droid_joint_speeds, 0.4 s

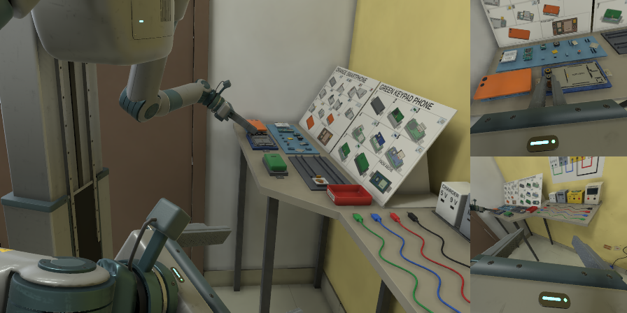R joints -25 41 20 107 -67 70 -58, 408 -354 165, 41 85 -34, 77 -52 -36, 128. L joints -25 14 76 86 75 -62 116, 185 774 33, 76 29 -58, 35 -94 -1, 14. Torso joints 916. Base. Camera 478 -790 470, -21 92 -33, 97 24 4

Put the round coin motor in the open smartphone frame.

[0.00, 0.00, 0.00, 0.00, 0.00, 0.00, 0.00, 0.00, -0.03, 0.00, -0.01, 0.18, -0.06, -0.04, 0.19, 0.87, 0.000, 0.000, 0.000, 0.000]
